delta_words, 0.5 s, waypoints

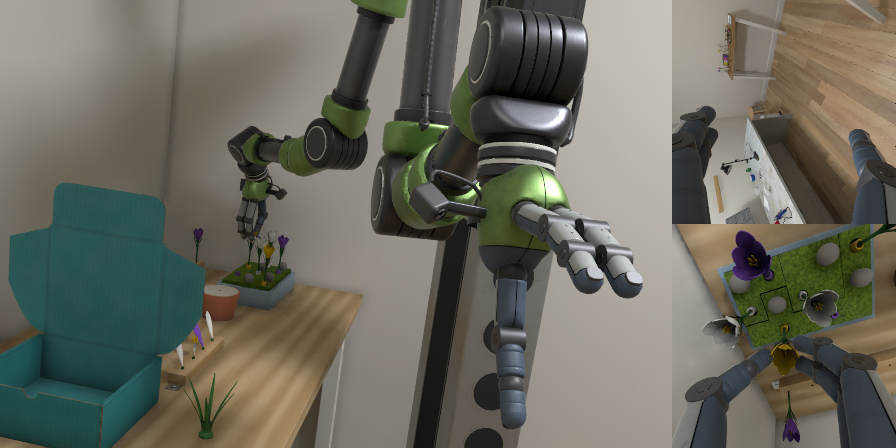R -167 391 1760, -1 100 -1, -39 -1 -92, 20, tips 0 -20 145, 12 17 147, -12 16 147. L 157 145 426, 7 56 -83, -7 83 55, 126, tips 0 75 145, 12 -74 147, -12 -74 147. Base. Camera 534, 2 19 98, 99 -12 0

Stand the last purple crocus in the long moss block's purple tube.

R left 50 up 34 away 18 ccw 17 open 30t500482500i500519500m500518500 L right 0
